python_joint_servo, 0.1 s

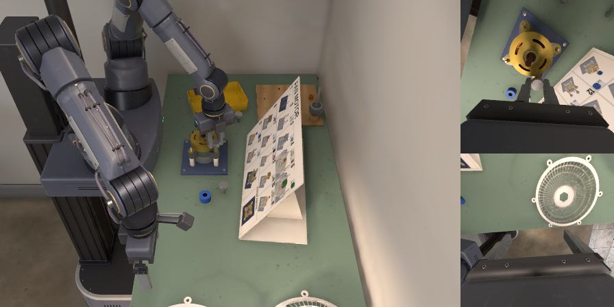R joints 21 1 -37 101 -11 62 -53, 231 -542 256, 0 0 -100, 0 -100 0, 110. L joints -68 56 -36 107 23 40 140, 352 -58 114, 0 0 -100, 89 46 0, 24. Torso joints 581. Base. Camera 402 -1026 1086, 0 69 -73, 100 0 0
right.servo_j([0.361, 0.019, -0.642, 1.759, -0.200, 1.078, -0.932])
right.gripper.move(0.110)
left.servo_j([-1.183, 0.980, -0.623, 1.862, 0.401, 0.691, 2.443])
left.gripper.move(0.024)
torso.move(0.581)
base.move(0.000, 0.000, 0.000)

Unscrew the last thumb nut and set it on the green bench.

left.servo_j([-1.228, 1.009, -0.686, 1.861, 0.488, 0.714, 2.645])
left.gripper.move(0.039)
